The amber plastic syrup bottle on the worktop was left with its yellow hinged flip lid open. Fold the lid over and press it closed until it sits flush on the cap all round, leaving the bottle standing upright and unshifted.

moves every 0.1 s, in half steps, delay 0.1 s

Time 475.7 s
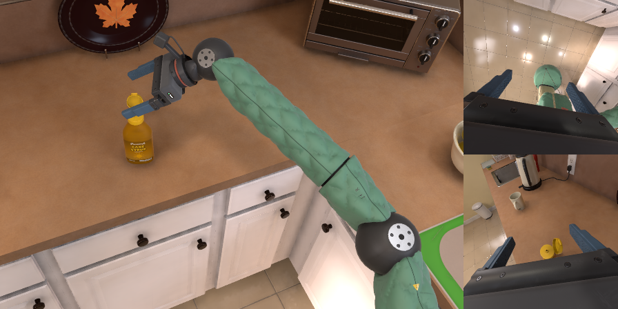C552 R456697438415553498498500600110e590696350 L442665284500600500591500541110e405638166

hold
hold
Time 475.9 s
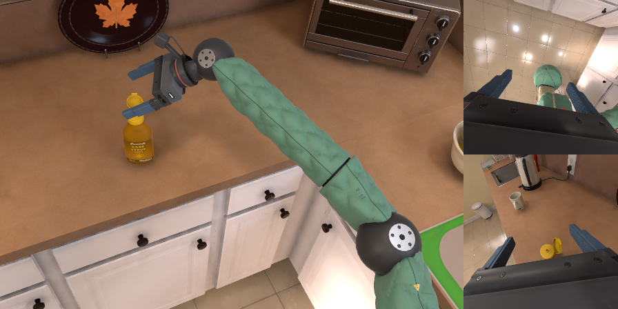C552 R457697438415553498498500600110e590696350 L442665284500600500591500541110e405638166

hold
R506494494
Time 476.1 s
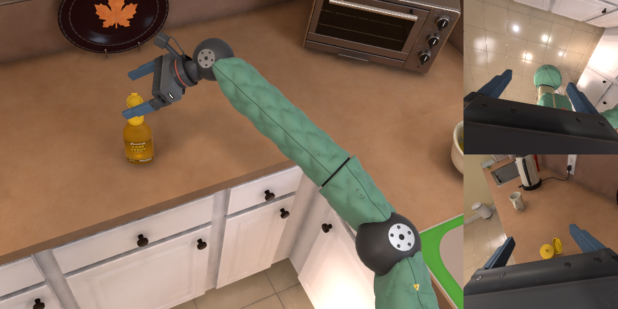C552 R456697438415553498497500600110e590696350 L442665284500600500591500541110e405638166

hold
R506494497
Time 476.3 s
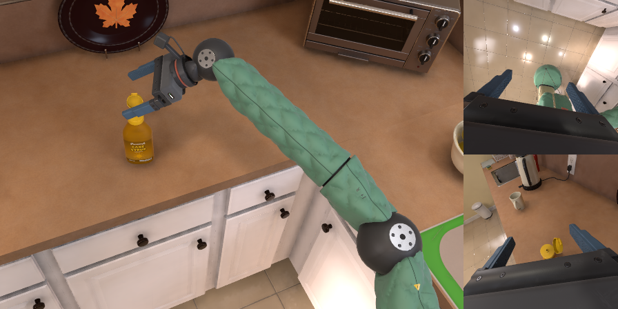C552 R457697438415553498498500600110e590696350 L442665284500600500591500541110e405638166

hold
hold
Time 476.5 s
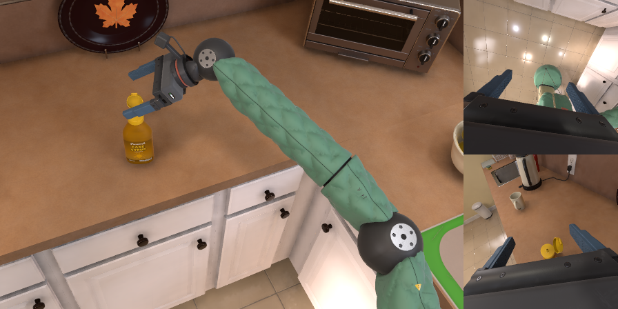C552 R457697438415553498498500600110e590696350 L442665284500600500591500541110e405638166

R505522496
R506546494
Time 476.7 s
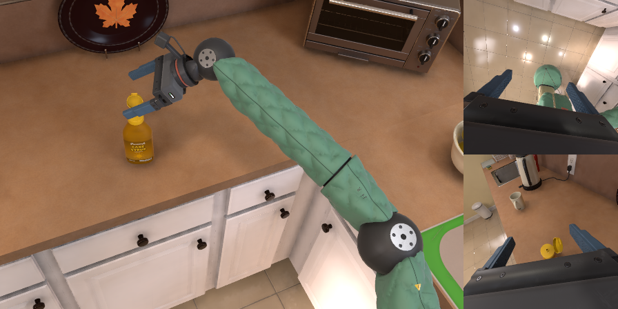C552 R457697438415553498497500600110e590696350 L442665284500600500591500541110e405638166

R509552496500500500500
R507536495
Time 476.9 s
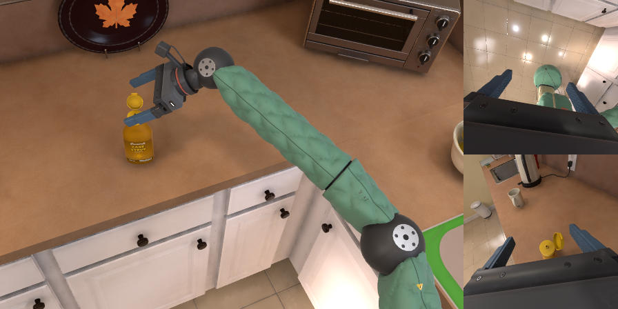C552 R457704437415553498498500600110e593699351 L442665284500600500591500541110e405638166

R505520487
R506500481e496502502
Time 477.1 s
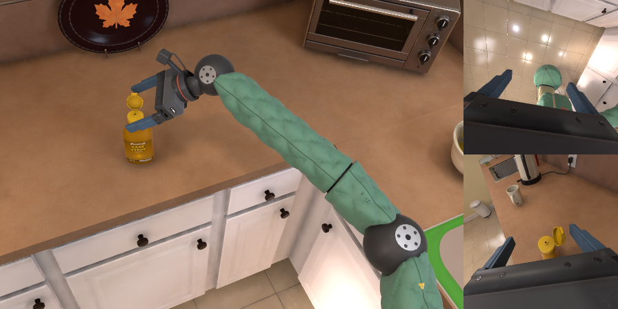C552 R458708437415553498497500600110e595701352 L442665284500600500591500541110e405638166

R511486476
R510480474
